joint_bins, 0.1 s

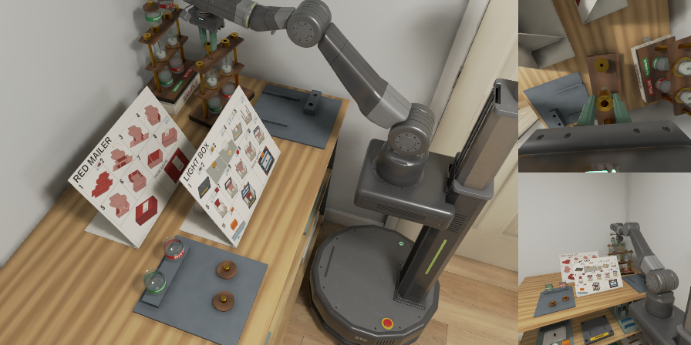R joints 5 59 20 0 101 100, 762 -121 314, 0 0 -100, 97 -25 0, 28. Torso joints 534. Base. Camera 162 1042 1165, 22 -61 -76, -94 -34 0

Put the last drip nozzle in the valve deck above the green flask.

128 128 130 128 126 128 0 128 128 128 128
